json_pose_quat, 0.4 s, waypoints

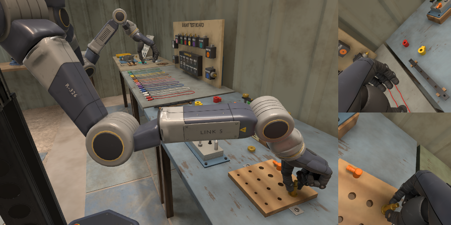R 599 -424 42, 0 0 -100, 99 -14 1, 1, tips 15 35 125, 16 58 126, 6 44 73, -10 41 65, -21 39 59. L 439 346 251, 0 0 -100, -98 18 0, 39, tips 15 -20 124, 21 -75 125, 4 -74 125, -12 -75 122, -27 -77 109. Base. Camera 204 -688 425, 28 87 -41, 94 -33 -5
{"right": {"position": [0.599, -0.424, 0.042], "rotation": [0.003, 0.756, 0.655, 0.001], "gripper": 0.001, "thumb": [0.015, 0.035, 0.125], "index": [0.016, 0.058, 0.126], "middle": [0.006, 0.044, 0.073], "ring": [-0.010, 0.041, 0.065], "little": [-0.021, 0.039, 0.059]}, "left": {"position": [0.439, 0.346, 0.251], "rotation": [0.001, -0.641, 0.768, 0.001], "gripper": 0.039, "thumb": [0.015, -0.020, 0.124], "index": [0.021, -0.075, 0.125], "middle": [0.004, -0.074, 0.125], "ring": [-0.012, -0.075, 0.122], "little": [-0.027, -0.077, 0.109]}, "base": [0.000, 0.000, 0.000]}

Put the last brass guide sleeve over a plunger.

{"right": {"position": [0.599, -0.424, 0.054], "gripper": 0.000, "thumb": [0.017, 0.050, 0.119], "index": [0.018, 0.044, 0.120], "middle": [0.006, 0.044, 0.069], "ring": [-0.010, 0.041, 0.061], "little": [-0.020, 0.040, 0.054]}, "left": {"little": [-0.027, -0.078, 0.109]}}
